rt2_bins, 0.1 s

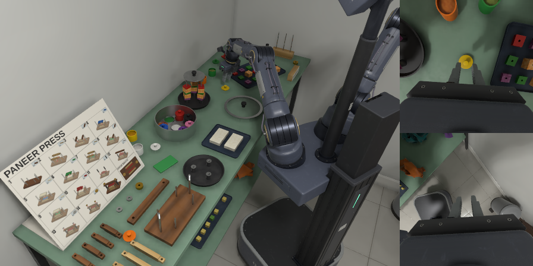R 245 -539 97, 21 -2 -98, -13 -99 0, 22. L 680 12 71, 20 3 -98, 15 -99 0, 26. Base. Camera -591 977 1067, 64 -40 -66, -52 -85 1

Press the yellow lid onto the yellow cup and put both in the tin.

0 128 128 128 128 128 128 203 129 128 121 128 128 128 195 128 128 128
